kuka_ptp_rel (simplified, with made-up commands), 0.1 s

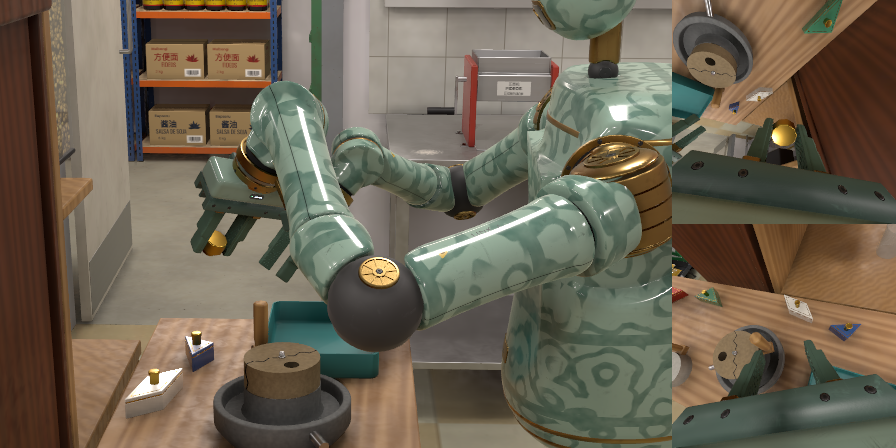R joints 42 44 -41 124 -161 91 -3, 489 -154 209, 55 36 -75, 55 -84 0, 55. L joints 77 38 -54 113 -151 108 154, 521 128 334, 51 -28 -81, 76 60 26, 30. Torso joints 403. Base. Camera 233 1394 740, 10 -95 -28, -99 -11 0

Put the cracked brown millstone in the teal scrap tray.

R: PTP_REL {A1 1.92, A2 -0.58, A3 -3.27, A4 0.18, A5 -0.84, A6 0.26, A7 2.15}
L: PTP_REL {A1 -1.19, A2 1.56, A3 1.58, A4 0.70, A5 0.18, A6 -2.07, A7 -0.45}
L: GRIP(21.4)
